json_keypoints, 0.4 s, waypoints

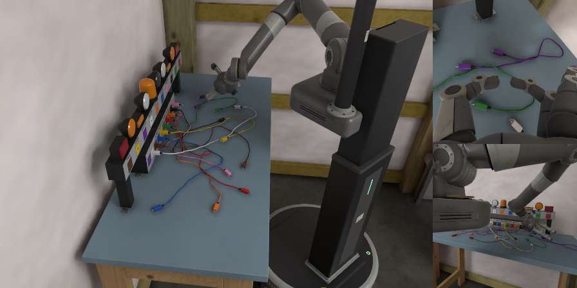R 611 142 905, 67 -9 -74, 8 -98 19, 20, tips 0 -23 158, 30 122 159, 0 21 160, -30 125 157. Base. Camera -620 1118 1778, 63 -50 -60, -62 -78 0
{"arm": {"points": [530.4, 152.3, 993.8, 609.2, 161.4, 901.7, 612.4, 122.6, 909.1], "thumb": [0.0, -22.5, 158.0], "index": [30.3, 122.4, 159.1], "middle": [0.0, 20.5, 159.7], "ring": [-30.3, 124.7, 156.9]}, "base": [0.0, 0.0, 0.000]}

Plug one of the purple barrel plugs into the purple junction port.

{"arm": {"points": [522.2, 127.9, 987.3, 598.8, 177.6, 906.9, 618.3, 143.7, 914.3], "thumb": [0.0, -22.6, 157.3], "index": [30.3, 125.6, 156.0], "middle": [0.0, 20.8, 159.9], "ring": [-30.3, 124.9, 156.6]}, "base": [-0.1, 0.0, 0.000]}
